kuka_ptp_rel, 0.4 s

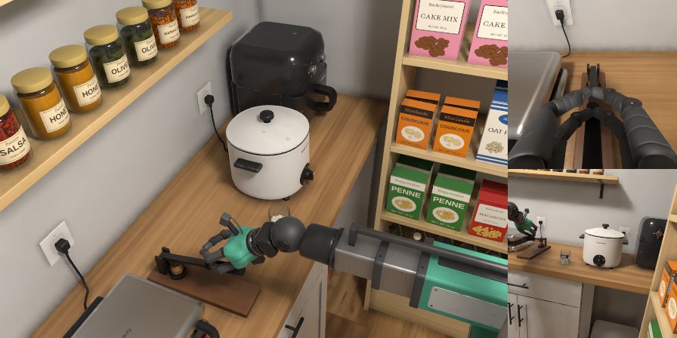R joints -92 53 59 1 -36 89, 20 790 145, -4 81 -59, 100 5 0, 0, tips 18 -8 146, 18 5 146, -18 7 146, -18 -6 146. Torso joints 873. Camera -574 309 1028, 66 38 -64, 45 -89 -7

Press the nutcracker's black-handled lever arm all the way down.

PTP_REL {A1 -0.01, A2 -0.2, A3 -0.2, A4 -0.02, A5 0.17, A6 0.02}
SET_torso({t1 -21.6})
